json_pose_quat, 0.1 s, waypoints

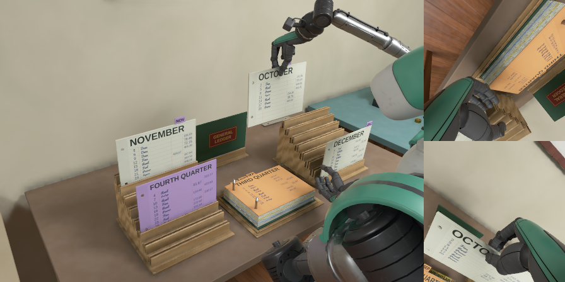R 562 -273 396, 7 -1 -100, 98 -21 7, 0, tips 17 39 124, 24 52 126, 8 53 125, -10 43 56, -22 42 51. L 352 -245 124, 89 -43 14, -14 3 99, 34, tips 15 -22 124, 21 -70 125, 4 -71 125, -13 -72 122, -27 -74 109. Base. Camera -27 659 738, 60 -64 -48, -72 -69 2
{"right": {"position": [0.562, -0.273, 0.396], "rotation": [0.026, 0.776, 0.630, 0.023], "gripper": 0.000, "thumb": [0.017, 0.039, 0.124], "index": [0.024, 0.052, 0.126], "middle": [0.008, 0.053, 0.125], "ring": [-0.010, 0.043, 0.056], "little": [-0.022, 0.042, 0.051]}, "left": {"position": [0.352, -0.245, 0.124], "rotation": [0.632, 0.560, 0.340, 0.413], "gripper": 0.034, "thumb": [0.015, -0.022, 0.124], "index": [0.021, -0.070, 0.125], "middle": [0.004, -0.071, 0.125], "ring": [-0.013, -0.072, 0.122], "little": [-0.027, -0.074, 0.109]}, "base": [0.000, 0.000, 0.000]}

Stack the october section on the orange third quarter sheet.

{"right": {"position": [0.541, -0.206, 0.382], "rotation": [-0.085, 0.772, 0.626, -0.067], "thumb": [0.018, 0.070, 0.109], "index": [0.021, 0.039, 0.120], "middle": [0.005, 0.039, 0.117], "little": [-0.021, 0.042, 0.051]}, "left": {"position": [0.370, -0.217, 0.154], "rotation": [0.685, 0.477, 0.259, 0.486], "gripper": 0.035, "index": [0.021, -0.071, 0.125], "little": [-0.027, -0.074, 0.110]}}
